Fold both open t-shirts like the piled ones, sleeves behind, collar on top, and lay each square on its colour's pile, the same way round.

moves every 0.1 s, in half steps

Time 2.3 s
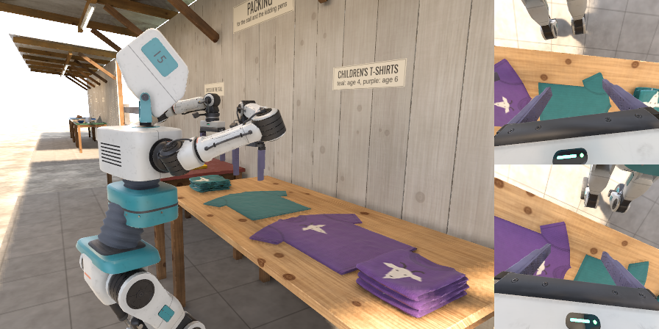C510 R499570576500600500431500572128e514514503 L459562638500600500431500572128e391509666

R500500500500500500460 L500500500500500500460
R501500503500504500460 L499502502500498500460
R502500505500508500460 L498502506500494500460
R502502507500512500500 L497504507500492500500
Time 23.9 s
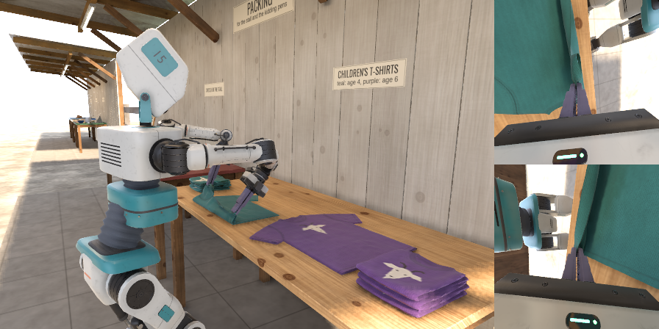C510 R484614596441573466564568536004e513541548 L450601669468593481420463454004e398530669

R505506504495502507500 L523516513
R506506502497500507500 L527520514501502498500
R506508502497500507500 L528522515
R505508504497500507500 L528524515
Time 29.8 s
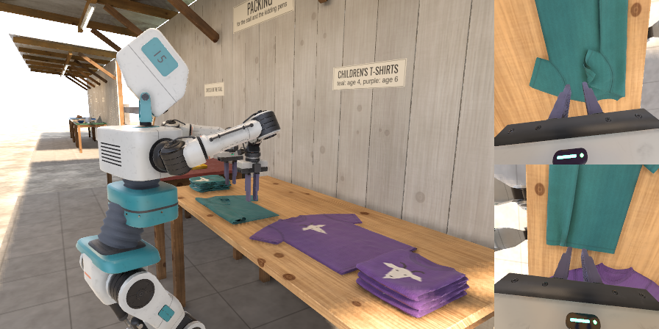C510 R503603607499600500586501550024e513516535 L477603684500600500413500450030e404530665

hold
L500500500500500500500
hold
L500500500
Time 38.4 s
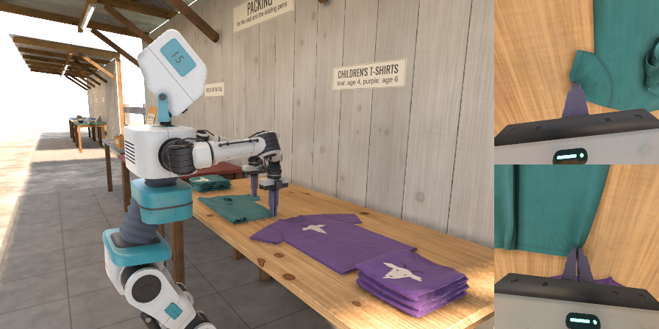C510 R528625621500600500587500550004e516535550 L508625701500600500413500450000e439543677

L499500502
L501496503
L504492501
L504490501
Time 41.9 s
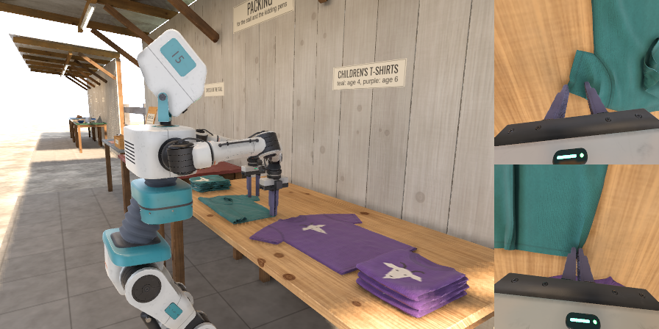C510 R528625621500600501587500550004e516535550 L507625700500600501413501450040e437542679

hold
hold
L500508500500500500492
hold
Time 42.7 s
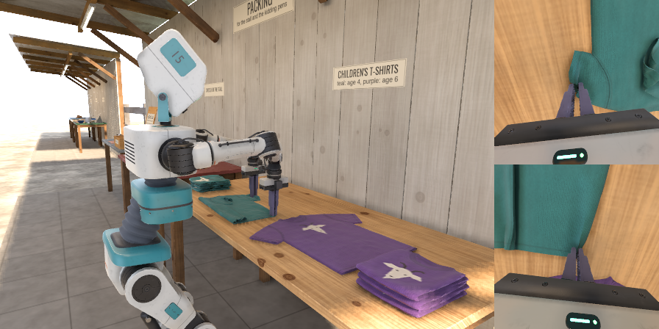C510 R528625621500600501587500550004e516535550 L507625700500600500413500450011e437542679

L498510499499500502496
hold
L500508500500500500497
hold
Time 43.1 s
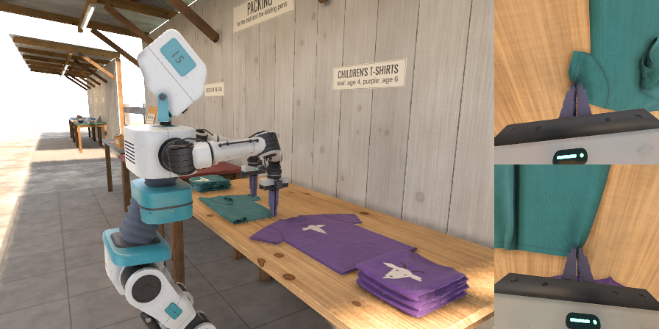C510 R528625621500600501587500550004e516535550 L507625700500600500413501450004e437542679

hold
hold
hold
hold
L499510502
hold
hold
L500508500
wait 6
R500500500499500497500 L498500499
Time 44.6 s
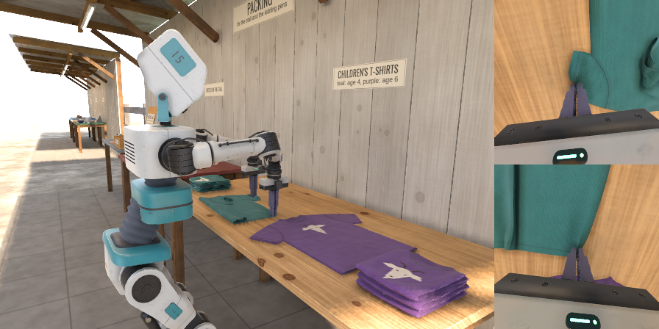C510 R528625621500600501587500550004e516535550 L507625700500600501413501450004e436542679

R500492500501500496500 L496490499
R500488500503500493500 L494482498501500498500
R499486497505502491500 L494476498
R497486497505502491500 L493474497501500496500
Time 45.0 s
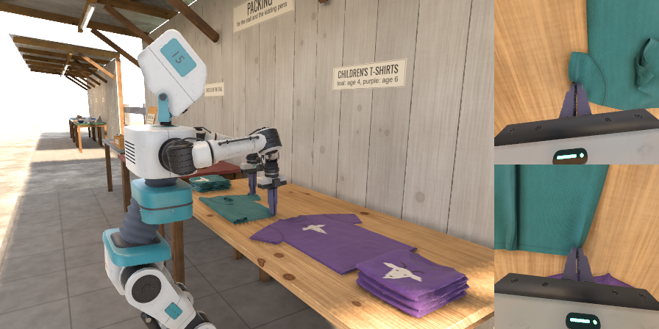C510 R528622621506600503587493549004e517531548 L506620700502600501413502450004e434540681

R496484499504500489500 L489474494501500496500
R494482498505500487500 L486472492502500494500
R493480495507500488500 L484470492502500494500
R491482495508500486500 L480468490502500494500
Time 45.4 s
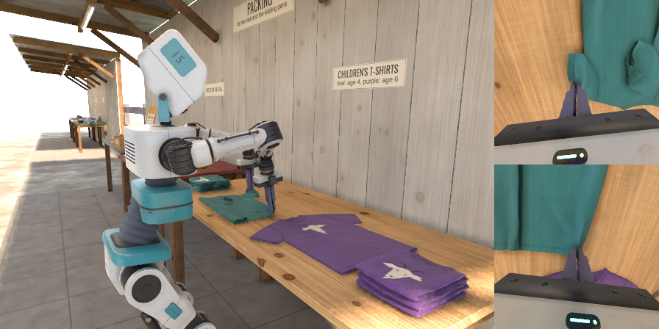C510 R527618620515598508586482549004e517525545 L503614698506600503413507451004e426535686

R491484495508500484500 L475466486503500493500
R488482493511500483500 L470464484505500491500
R486482492512500481500 L466462483505500491500
R484484492512500481500 L463462479504500489500
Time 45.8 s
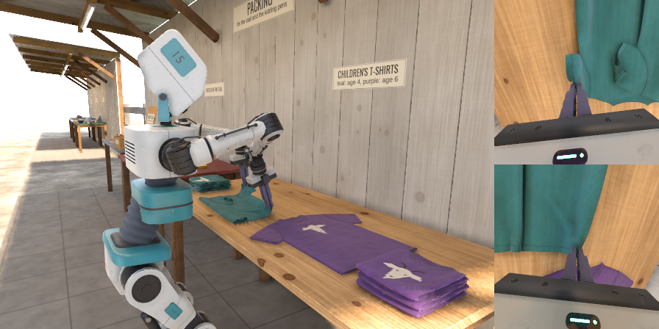C510 R524614619529594516582466546004e516518541 L496606694513599508414515451004e414529691

R482486491509500482500 L457468477504500489500
R483490489509500482500 L455476477506500489500
R482494491510500480500 L455486477505500491500
R481498488510500480500e486482514 L454494476505500491500
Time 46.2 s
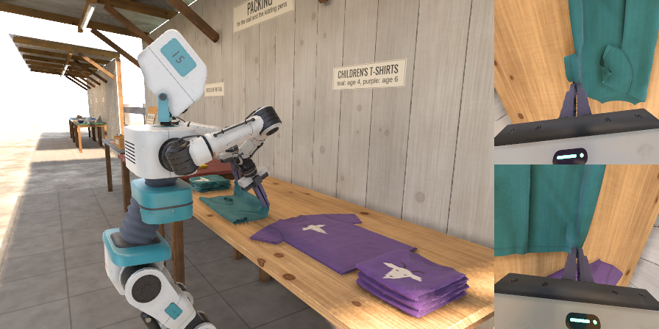C510 R520612616543587524576451543004e515513541 L486601689522597512416525452004e399527695

R481500488510500478500 L454498476505500491500e444498507
R481502488512502479500 L454498476503500493500
R480500490512502481500 L454500474503500493500
R482502491508500484500 L455502477502500494500
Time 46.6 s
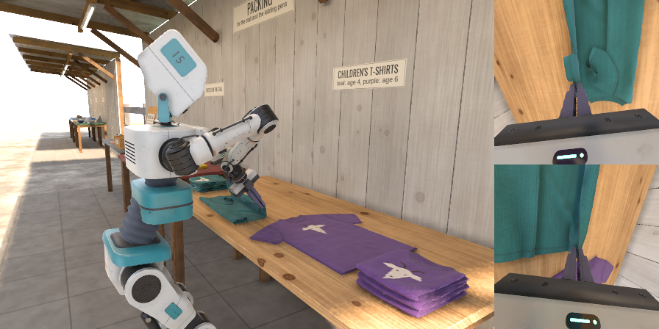C510 R515612614555577531567437538004e512512546 L475601683528595516418532453004e387528696

R484502492508500486500 L458502480504500495500
R486504492507500488500 L462508481504500495500
R488508493506500489500 L467516481501500496500
R489510494505500491500 L468522482501500496500
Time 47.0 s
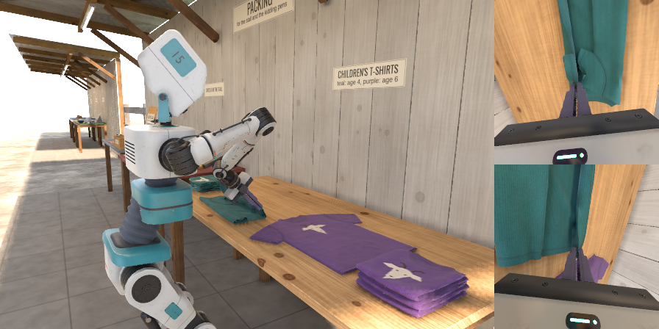C510 R512613612562570535561429535004e511514550 L467603679532593518419536454004e378531696

R491512495505500493500 L470526484
R491514496503500493500 L470528484501500496500
R493512497503500493500 L472528485
R493510497505500493500 L475528486501500498500
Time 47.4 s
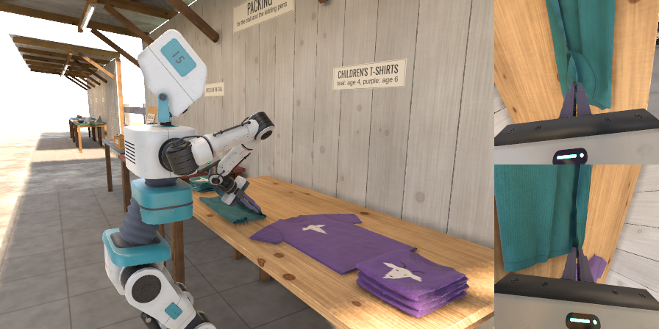C510 R510616612566566537557425533004e510518555 L461609675534592519420539454004e371535695

R493512495504500495500 L478528490503500499500
R494510498501500496500 L482526491503498497500
R496510499501500496500 L486526492
R498508499501500496500 L488522493501500498500
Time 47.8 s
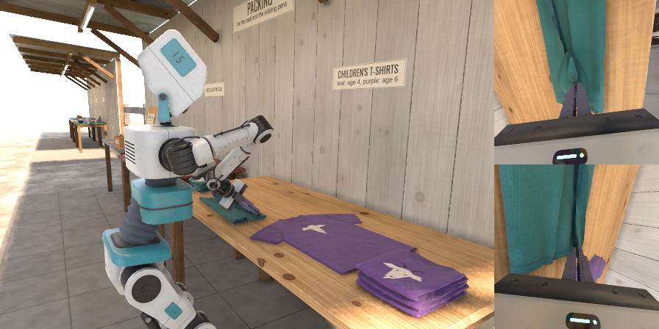C510 R509618611568563538555422531004e509522558 L457615674535591521421541454004e369538695

R499508497501500496500 L489518494
R499506497 L491516496
R498504499501500498500e495502509 L494514498
Re495498507
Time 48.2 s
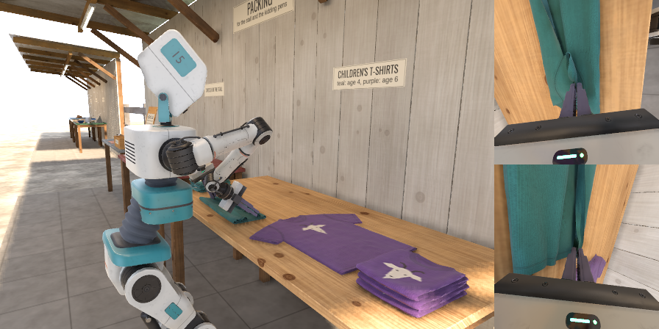C510 R509619611569562539553421531004e508523559 L455618673536591521421541455004e367539694

hold
L500500500
R500502500 L500500500501500498500
hold
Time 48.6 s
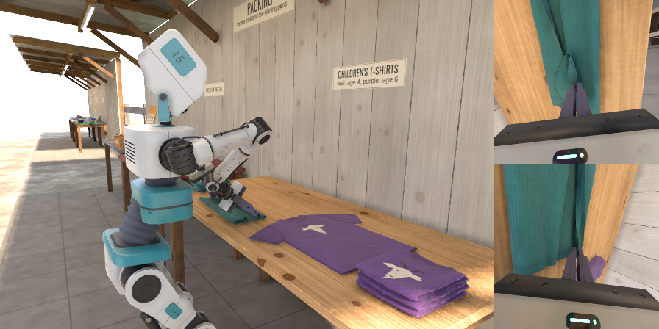C510 R509619611569562538553421531004e508523560 L455618673536591521421542455004e367539694

hold
hold
hold
hold
L498498499
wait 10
R500500500500500500520 L500500500500500500520
hold
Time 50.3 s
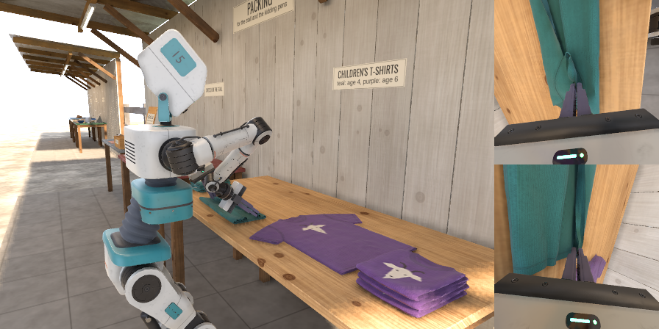C510 R509619611569562538554421531004e508523560 L455618672536591521421542455004e367539694

hold
hold
hold
hold
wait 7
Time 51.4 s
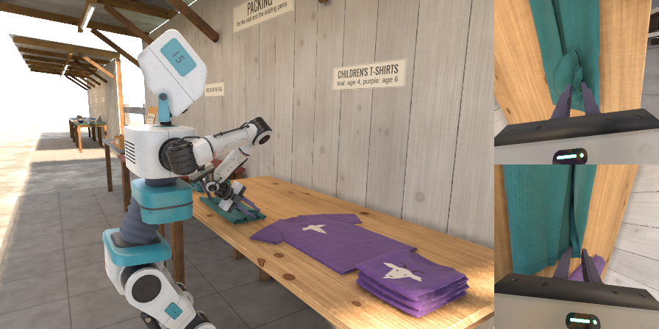C510 R509619611569562539553421531024e508523560 L455618673536591521421542455024e367539694

R496500499499500502500 L496500499499500504500
R493498495499500504500 L493500497496500505500
R489498494498500506500 L489500494495500507500
R486498492496500509500 L486500492494500511500
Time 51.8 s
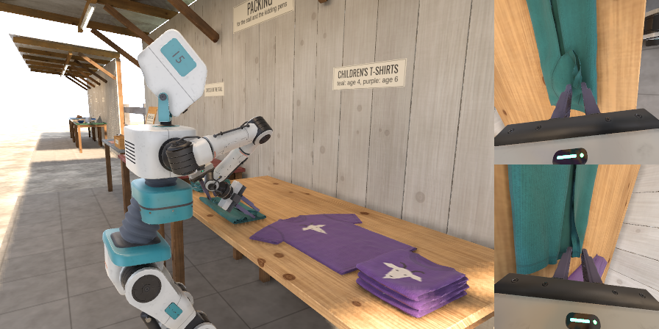C510 R507619610567564538555423531024e508522559 L454618672533593519420538454024e367539694

R482496491493500512500 L482500491493500512500
R479492488492500516500 L477500487492500514500
R477490487490500520500 L473496486491500518500e510486502
R478488485487500523500 L473490486488500519500
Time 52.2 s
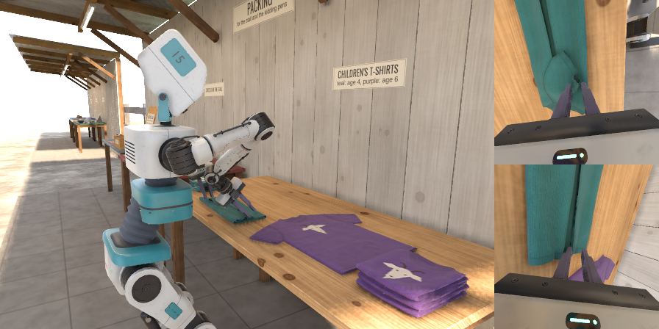C510 R503617607559574534564432536024e510518554 L449617669522597513416526452024e368537694

R477486487484500524500 L475486486491500518500
R477482487484500526500 L481484488492500516500
R479480488485500528500e508470456 L491482495492500514500
R482480491485500528500e507474458 L498480499493500512500
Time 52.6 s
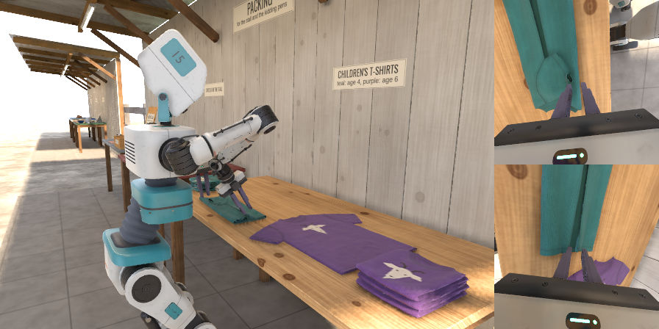C510 R498614604542587524576451543024e512511545 L445614667510599506414512450024e371535695

R484478492484500530500e509484460 L500478500494500511500
R484476492482500530500 L502476501495500509500
R485474490482500530500 L502474501495500509500
R486474491482500530500 L503474503495500507500
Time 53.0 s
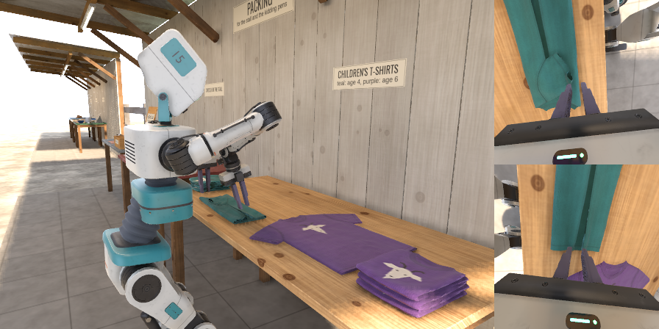C510 R494608603521597512584476548024e515509537 L445608667503600501413503450024e374532695

R489476494485500528500 L504474501498500506500
R491480496486500525500 L504478501
R495484496489500517500 L504484501499500502500
R497488497493500512500 L501488503
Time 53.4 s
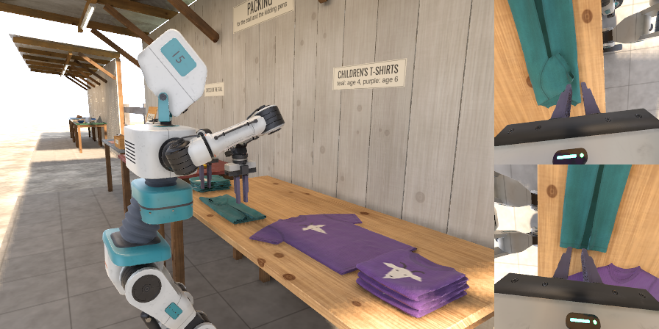C510 R493603602503600502587497549024e517512534 L446604667500600500413500450024e376531695

hold
R500500500499500502500
hold
hold
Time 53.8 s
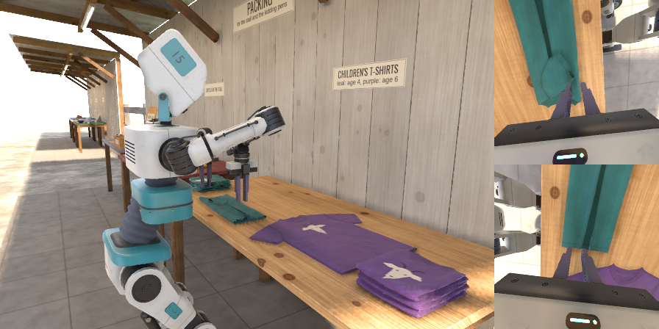C510 R492603601500600500587500549024e517513534 L446603667500600500413500450024e376530695

R496498500500504500518 L503498499500496500518
R492496503500508500500 L506498496500490500500
R489496507500510500500 L508496495500486500500
R487496506501512498500 L511494493499484502500
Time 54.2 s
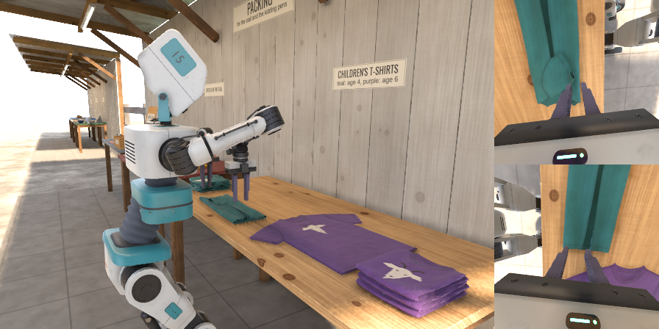C510 R491602602500600500589500545042e516512535 L447602667500600500417500445027e378530696

R483494506501516498500 L514494492499480502500
R479494509500518500500 L514494490500476500500
R479492511500520500500 L514492490500472500500e518484498
R476490512501524498500 L517490489499468502500
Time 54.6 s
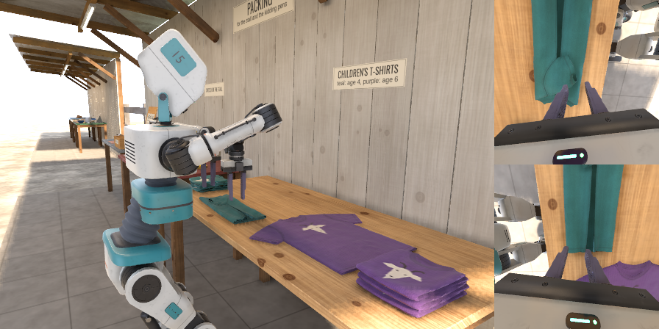C510 R486601604501600500595499532042e514510538 L450601665499600499428499430042e382527696

R473490513503526499500 L522490487497466501500
R472490513502526501500 L522490487500466500500
R472488513500526500500e482480519 L520490486500466500500
R472488513501528498500e480478520 L520490486499464502500
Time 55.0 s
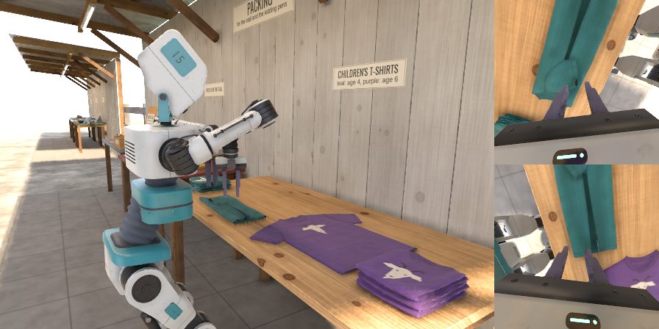C510 R480598607501600501599498512042e511506542 L455598662498600499449498414042e388525695

R472490513503528499500e482482519 L521490489499464502500
R472490513502526501500e483484517 L522488487499464502500
R472490513502526501500 L520488486500464500500
R473490513502526501500 L519490488500466500500
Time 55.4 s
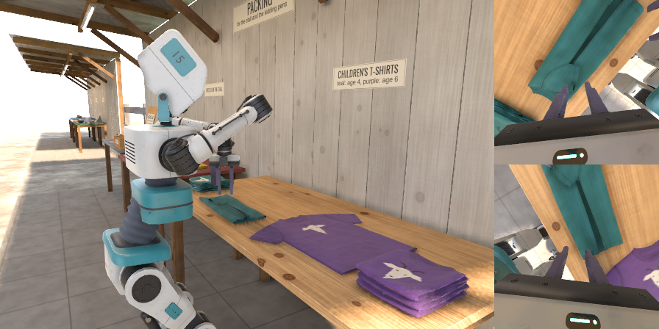C510 R474596610502600502600498491042e507502547 L459596659498600498476497403042e394522694

R472490513502526501500 L522490487499466502500
R472490513502528501500 L522490487499464502500
R471490515503528499500 L520490486501464503500
R471490515503526499500 L519490488501464503500e525482490
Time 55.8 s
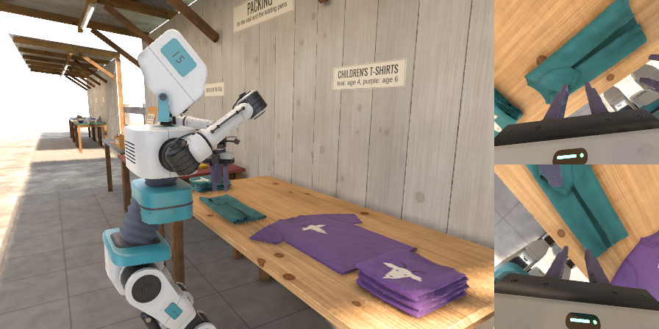C510 R467594613503600503595498470042e502499551 L464594656497600497503497400042e400519693

R472488513502526501500 L521490489499466502500e521482491
R472490513502526501500 L522490487500466500500
R472490513502526501500 L522490487502464501500
R473490513502526501500 L522488487501464503500
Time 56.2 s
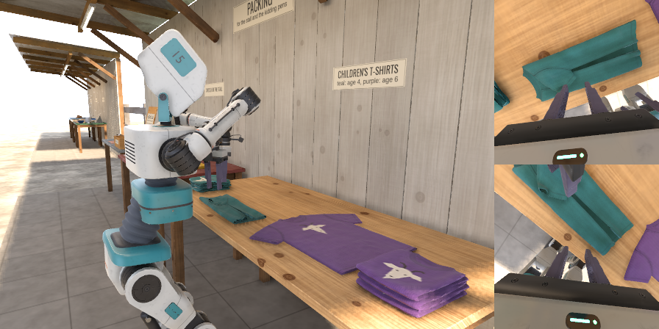C510 R461591615504600504587498451042e496496554 L469591653496600497530498405042e405516691

R473490513502526501500 L520490486499466502500
R474490512503524499500 L519492488499468502500
R477492510502522501500 L517492489499472502500
R481492510502520501500 L514492490502476501500
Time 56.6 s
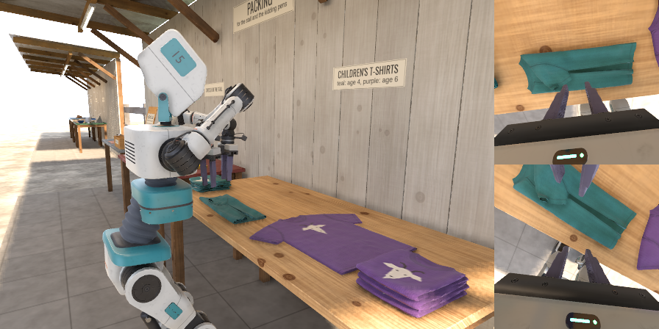C510 R455589618504600504576499435042e491493557 L473589651495600495553499415042e410514688

R484494509500516500500 L514494492502478501500
R485494507500514500500 L511494493500482500500
R487496506502510501500 L508496495500486500500
R492496503502508501500 L506496496499490502500
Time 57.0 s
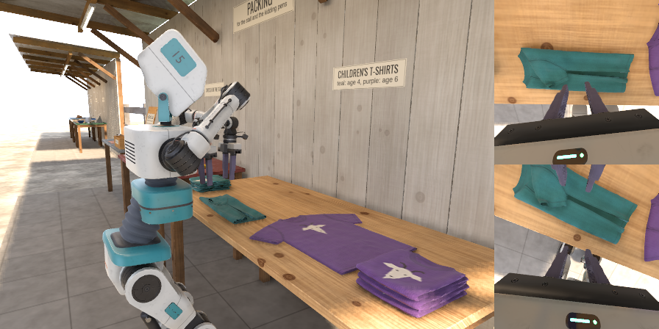C510 R452588620505600504568500427042e488492559 L476588649495600495565499424042e413513687

R496498500 L503498497499494502500
hold
hold
hold
B500500502
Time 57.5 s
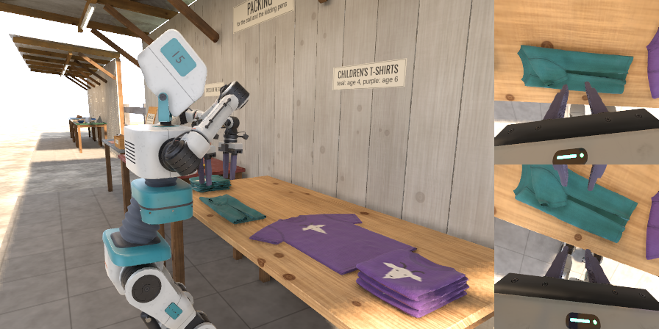C510 R451588620505600504567500426042e487491559 L476588649495600495567500426042e413512687

B500500506
B500500513
B500500520
L499500502 B500500527
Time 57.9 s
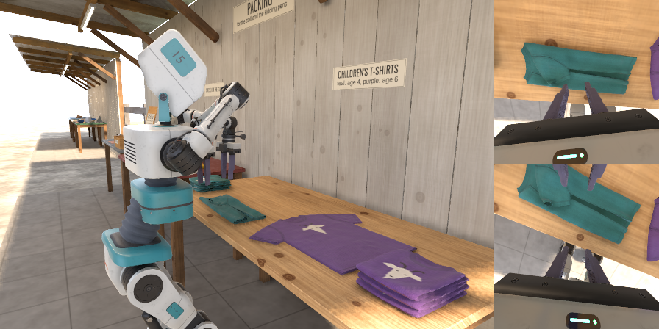C510 R449588622505600505570500428042e487491562 L473588651495600495569500428042e409512687

R499500502 B500500533
B500500539
B500500545
B500500550
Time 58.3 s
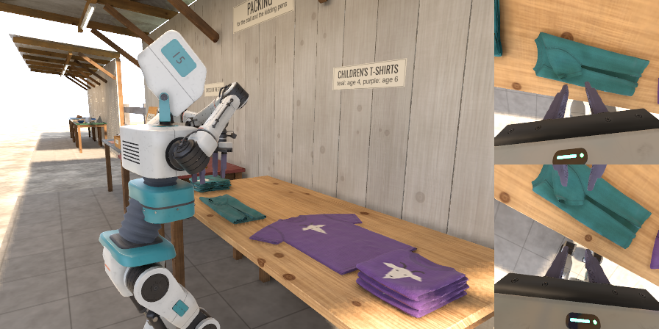C510 R442588626504600505578500437042e486492572 L461588659496600494578500437042e393513686

L497500501 B500500556
B500500561
R498500499 B500500565
B500500568
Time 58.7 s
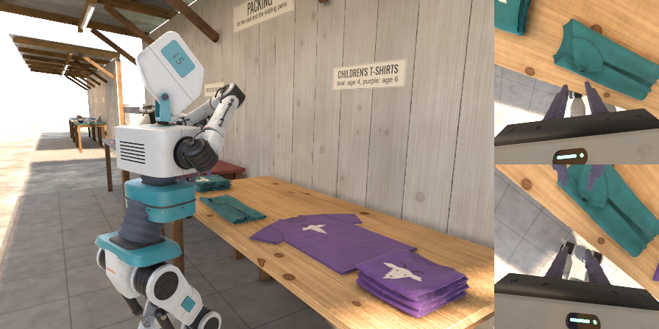C510 R429588632503600506588500453042e483492587 L442588668497600493588500452042e370513682

B500500572
B500500575
B500500578
B500500580
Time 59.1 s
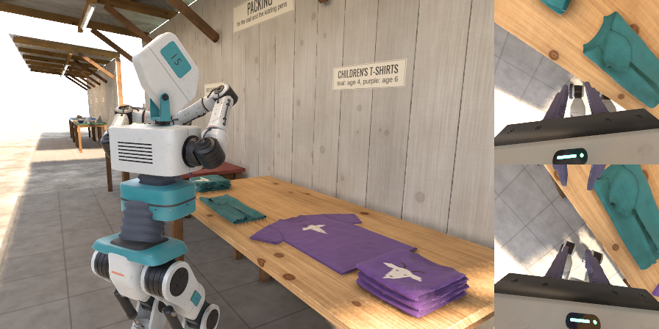C510 R411588635502600506597500475042e474491604 L416588673498600493597500474042e343513670

B500500581
B500500582
B500500582
B500500581
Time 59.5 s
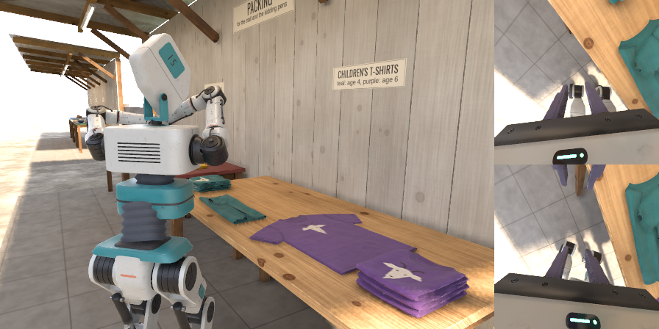C510 R392588634500600506600500500042e461491620 L387588672500600493600500500042e317513650

B500500580
B500500579
B500500577
B500500574
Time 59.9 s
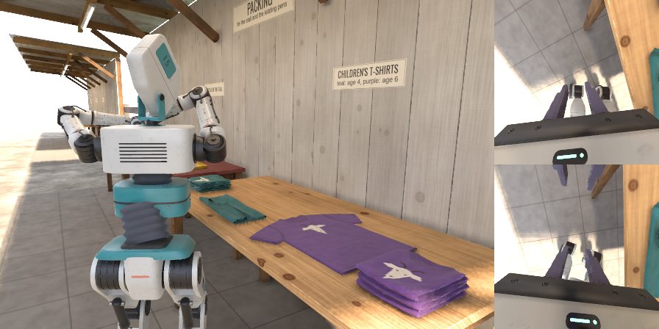C510 R375588628499600506597500524042e445491632 L361588664502600493597500524042e298513626

B500500571
B500500567
B500500563
B500500559
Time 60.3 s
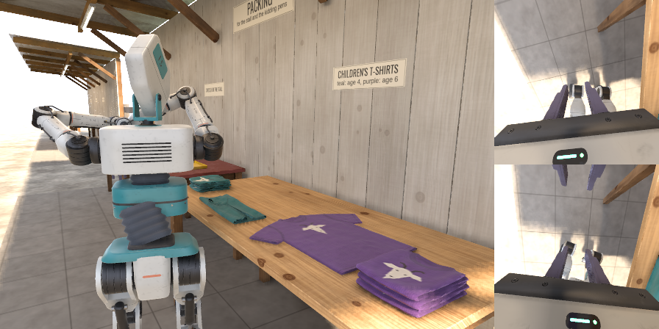C510 R361588620497600506590500544042e429491638 L340588652504600494590500544042e287513601

B500500554
B500500548
B500500543
L502500501 B500500537
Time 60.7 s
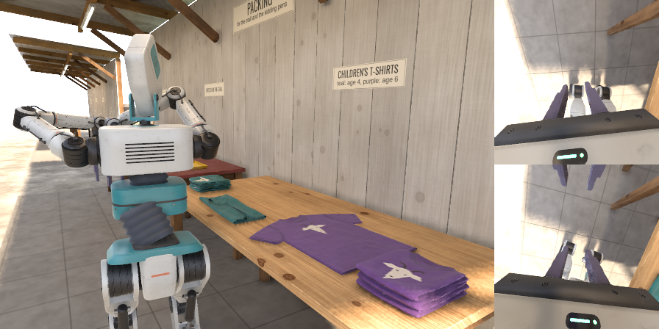C510 R353588612496600505582500558042e417491641 L327588640505600494582500557042e282513582

B500500531
B500500524
B500500517
R501500503 L501500503 B500500510
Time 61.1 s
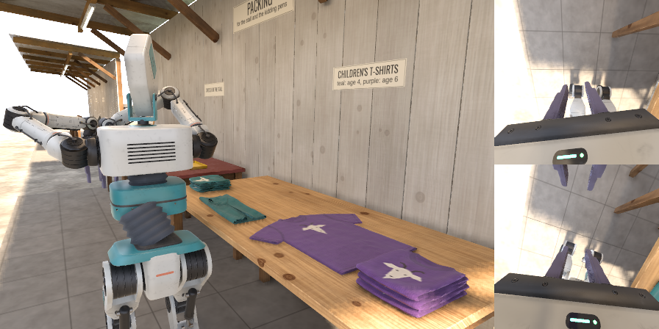C510 R349588608496600505577500564042e411491641 L321588634505600495577500564042e281513573

B501500504
B507500501
B518500500
B532500499
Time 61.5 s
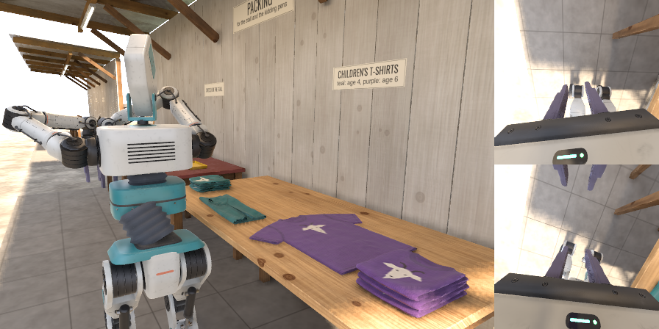C510 R347587611496600505576500565042e409491645 L319587636505600495577500564042e279513575

L497502503500500500500 B544500499
B552500500
B557500500
B560500500
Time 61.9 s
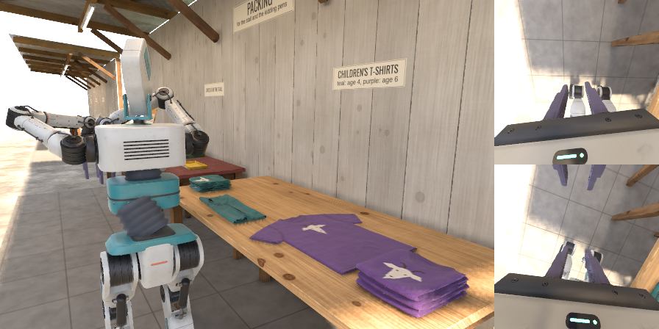C510 R337588631496600505576500564042e398491664 L308588656505600495577500564042e268513595

B560500499
B557500499
B551500500
B541500500
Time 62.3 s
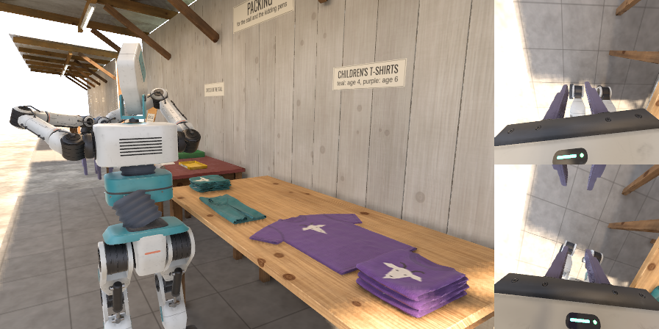C510 R325588654496600505577500564042e387492687 L296588679505600495577500564042e257513618

B530500500
B518500500
B506500499
B500500496
